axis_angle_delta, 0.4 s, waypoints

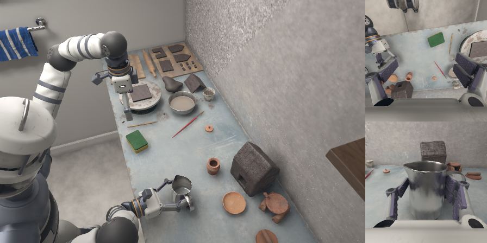R 506 9 75, 97 23 -6, 23 -97 0, 80. L 373 239 296, 0 0 -100, 0 100 0, 120. Camera 424 -389 907, 14 64 -75, 98 -21 0

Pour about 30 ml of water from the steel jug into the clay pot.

right position: 3.0 0.3 3.4; rotation: -0.77 -0.16 -0.62 8.9; gripper: 5.7
left position: 0.0 0.0 0.0
